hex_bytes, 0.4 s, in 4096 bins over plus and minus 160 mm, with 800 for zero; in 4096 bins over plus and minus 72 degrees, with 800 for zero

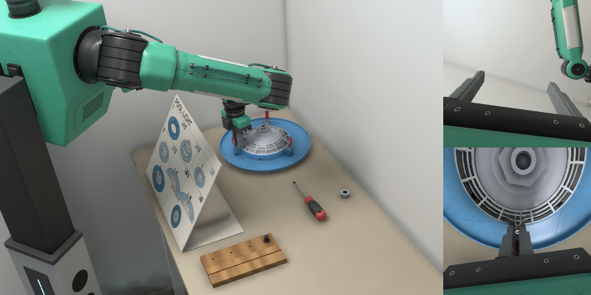R -62 1155 1646, 1 100 -1, 55 -1 -83, 8. L -298 796 1609, 95 -27 14, 27 96 2, 110. Base. Camera 1202, -6 58 81, 99 10 0

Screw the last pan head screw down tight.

80081F8007F97F8BEFF4E800800800800800800000800800800
